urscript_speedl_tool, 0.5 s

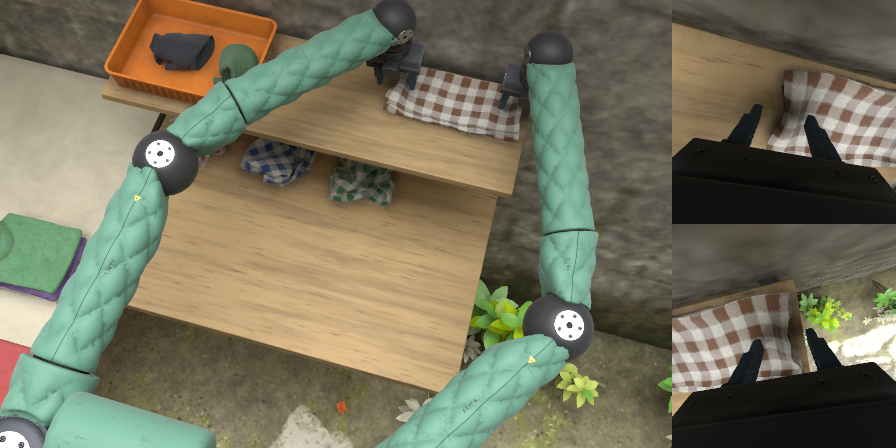R 391 1324 970, -3 99 16, 96 8 -27, 60. L 136 1325 1040, 11 99 11, 96 -7 -27, 60. Base. Camera 1705, 0 89 46, 100 -1 0

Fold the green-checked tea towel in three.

speedl(in_tool([0.000, 0.000, 0.000, 0.00, 0.00, 0.00]), a=5) # right
rq_move(117) # right
speedl(in_tool([-0.001, -0.002, -0.002, 0.00, 0.00, 0.00]), a=5) # left
rq_move(115) # left
set_base([0.000, 0.000, 0.000])
